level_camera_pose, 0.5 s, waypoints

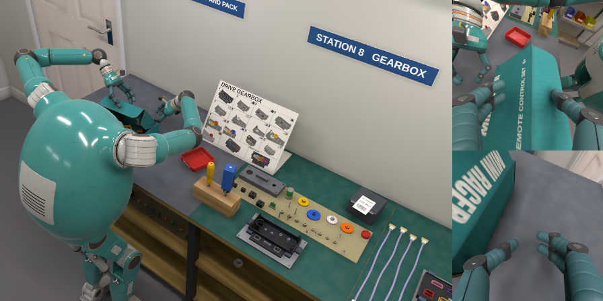R -237 1217 1675, -62 71 32, 22 -23 95, 29, tips 0 -24 145, 12 22 147, -12 22 147. L -367 1079 1571, 55 69 -47, -45 -23 -86, 73, tips 0 46 145, 12 -44 146, -12 -44 147. Base. Camera 1273, 6 64 76, 100 -9 0
R441804669438571532522477595029t500500500i500500500m500500500 L408770643555569453455477414073t500500500i500500500m500500500 B500500500

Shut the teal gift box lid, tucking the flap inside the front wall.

R425809672438571533523476594028t500500501 L407783640564570469453504412072t500498500i500499500
